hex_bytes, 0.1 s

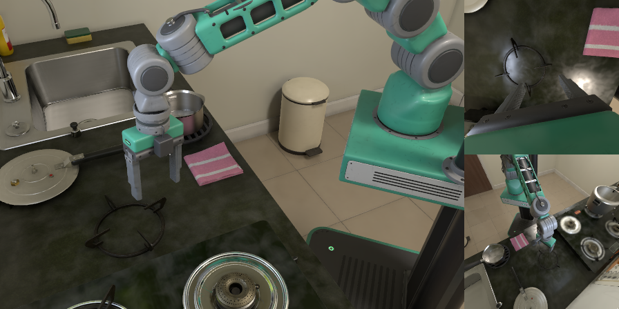R -161 621 647, -7 100 -7, 75 10 66, 84. Camera 736, 0 64 77, 100 0 0

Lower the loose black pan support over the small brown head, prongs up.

8448158668008008003D5
